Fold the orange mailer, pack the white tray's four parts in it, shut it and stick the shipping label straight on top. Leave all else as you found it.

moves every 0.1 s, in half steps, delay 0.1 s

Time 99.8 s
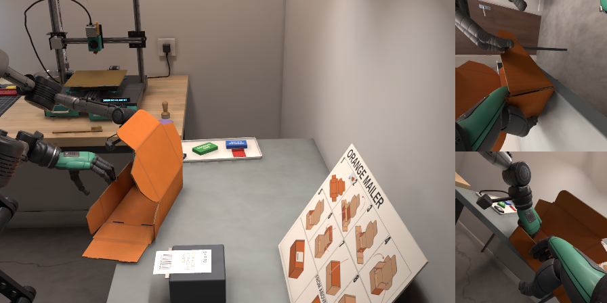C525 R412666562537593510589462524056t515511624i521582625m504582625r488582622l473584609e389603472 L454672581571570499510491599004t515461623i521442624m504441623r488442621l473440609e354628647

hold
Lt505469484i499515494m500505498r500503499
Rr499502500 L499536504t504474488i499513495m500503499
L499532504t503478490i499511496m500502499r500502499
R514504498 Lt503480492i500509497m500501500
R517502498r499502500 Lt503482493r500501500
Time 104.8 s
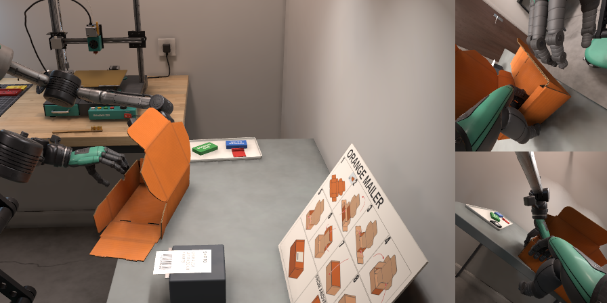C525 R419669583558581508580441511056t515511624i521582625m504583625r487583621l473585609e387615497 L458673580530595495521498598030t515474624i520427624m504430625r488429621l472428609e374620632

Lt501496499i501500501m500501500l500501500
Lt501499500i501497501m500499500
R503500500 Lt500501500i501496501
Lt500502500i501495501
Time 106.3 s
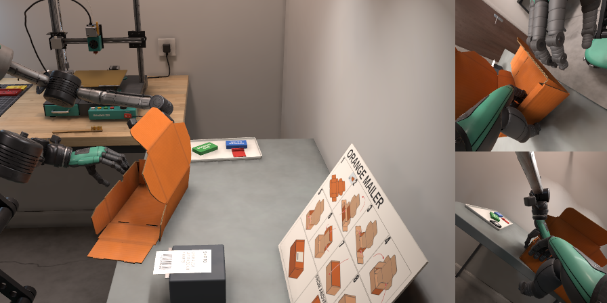C525 R420669582558581508580441511056t515511624i521582625m504583625r487583621l473585609e387615497 L458673579530595495521498598033t514477625i521430625m504428626r488429621l473426609e374620632

Lt501501500m500499500
Li501495501
hold
Li501494501
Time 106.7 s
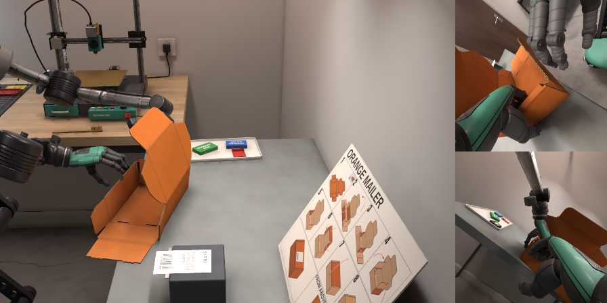C525 R420669582558581508580441511056t515511624i521582625m504583625r487583621l473585609e387615497 L458673579530595495521498598034t515478625i521430625m504427626r488427621l473425609e374620632

hold
Li501493502
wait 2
Li502494501
hold
L499516502503500493500
L496516502506504479500i501494501
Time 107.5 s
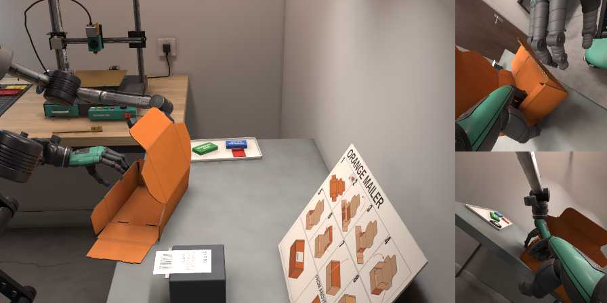C525 R420669582558581508580441511056t515511624i521582625m504583625r487583621l473585609e387615497 L458673579531595495521498598035t515478625i521428626m504427626r488427621l473425609e374620632

R509498505500506500500 L494516501509506469500
R520494516500514500500e498500532 L494516501511506468500
R525494517499514502500 L499516502509504476500i501493501
R521496509499508502500
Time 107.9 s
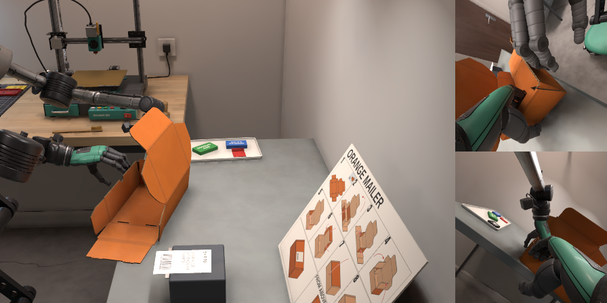C525 R422668584559581505580441506056t515511624i521582625m504583625r487583621l473585609e387615502 L457672579548587497523490597035t515478625i521428626m504427626r488427621l473425609e368623638

R517500498 L503516502504502495500i501493500
R515502497
R512502497 L502516501503500500500
Li502496501
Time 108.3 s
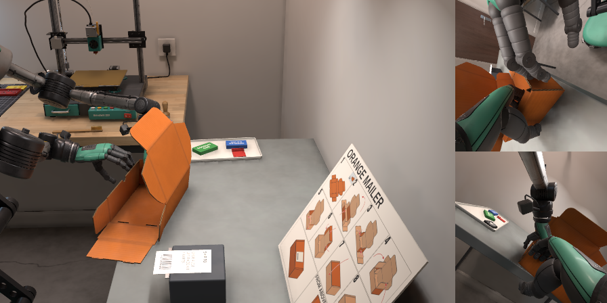C525 R425668584559581503581441504056t515511624i521582625m504582625r487583621l473585609e387614502 L457672578551586497524489596037t515478625i521426625m504427626r488427621l473425609e367623639

hold
Rm500501500 Lm500501500
Li502497502
hold
Li502497501
R497500500m500502500 Li502497501
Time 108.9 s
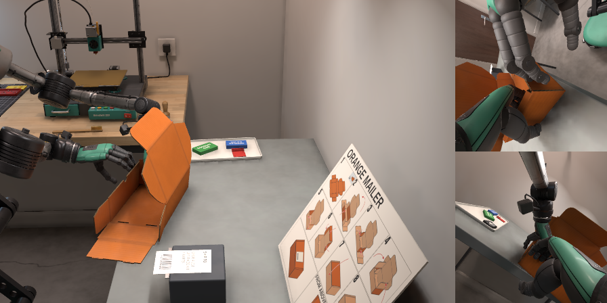C525 R425668584559581503581441505056t515511624i521582625m504582625r487583621l473585609e387614502 L457672578551586497524489597036t515478625i521427626m504428626r488427621l473425609e367623639

R489498501
R483498502m500501500 Li502498501
R486500502
R493500502m500499500
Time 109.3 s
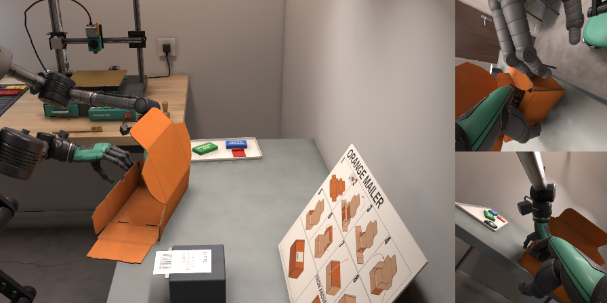C525 R422667584559581503581441504057t515511624i521582625m504583625r487583621l473585609e387615502 L457672578551586497524489597036t515478625i521427626m504428626r488427621l473425609e367623639

R499500502
Li502498500
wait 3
L501516506
R503502502 Li502499501
hold
